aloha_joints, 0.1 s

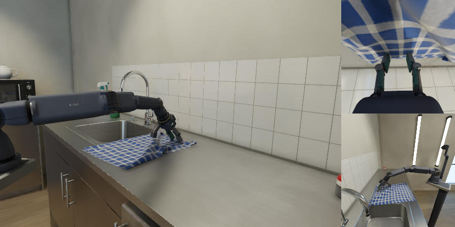R joints -34 85 70 40 -87 48 -152, 571 573 932, 38 45 -81, -76 65 0, 42. Camera 641 -544 1247, -9 98 -17, 100 9 2
[-0.586, 1.475, 1.217, 0.695, -1.518, 0.846, -2.645, 0.44]

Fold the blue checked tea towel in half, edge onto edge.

[-0.589, 1.480, 1.215, 0.689, -1.518, 0.843, -2.647, 0.44]
